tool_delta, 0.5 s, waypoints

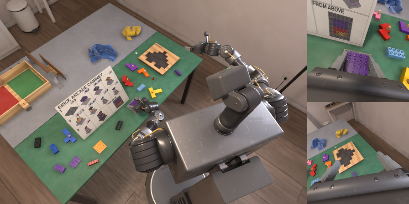R 304 1011 1022, -40 57 72, 88 0 48, 110. L -102 1269 705, -59 64 49, 64 0 76, 63. Base. Camera 1297, 2 87 49, 100 -3 0

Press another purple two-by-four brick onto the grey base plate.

R500500504500500500500 L495500504501499500490
